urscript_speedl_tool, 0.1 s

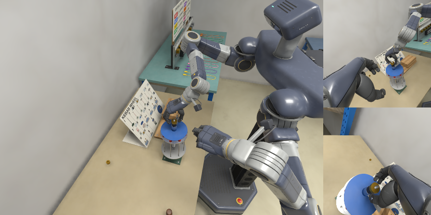R 40 684 588, -1 100 -1, -100 -1 -8, 38, tips 16 20 124, 24 73 126, 6 72 125, -10 42 58, -22 41 53. L 146 516 348, 2 91 42, 76 25 -59, 50, tips 14 -14 124, 24 -79 126, 6 -80 125, -10 -40 66, -21 -39 60. Base. Camera 1753, -3 71 71, 100 4 0

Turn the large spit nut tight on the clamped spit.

speedl(in_tool([0.000, 0.000, 0.000, 0.00, 0.00, 0.00]), a=5) # right
rq_move(154) # right
set_thumb([0.000, 0.000, 0.000]) # right
set_index([0.000, 0.000, 0.000]) # right
set_middle([0.000, 0.000, 0.000]) # right
set_ring([0.001, 0.013, 0.026]) # right
set_little([-0.009, 0.011, -0.007]) # right
speedl(in_tool([0.000, 0.000, 0.000, 0.00, 0.00, 0.00]), a=5) # left
rq_move(122) # left
set_thumb([0.000, 0.000, 0.000]) # left
set_index([0.000, 0.000, 0.000]) # left
set_middle([0.000, 0.000, 0.000]) # left
set_ring([0.000, 0.000, 0.000]) # left
set_little([0.000, 0.000, 0.000]) # left
set_base([0.000, 0.000, 0.00])
